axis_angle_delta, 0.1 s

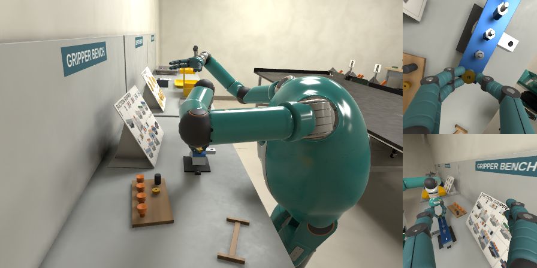R 523 -285 378, 24 96 -13, 97 -24 3, 126, tips 0 -75 146, 12 74 147, -12 74 147. L 376 57 122, 3 -12 -99, -80 -60 5, 17, tips 0 17 145, 12 -16 146, -12 -17 146. Base. Camera 222 1000 536, 15 -93 -35, -98 -18 5

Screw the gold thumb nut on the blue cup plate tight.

right position: 0.0 0.0 0.0
left position: -0.1 0.1 0.0; rotation: 0.03 -0.13 -0.99 26.7; gripper: 0.2; thumb: 0.0 -0.9 -0.3; index: 0.0 0.6 -0.2; middle: 0.0 0.5 -0.1
base: 0.0 0.0 0.0
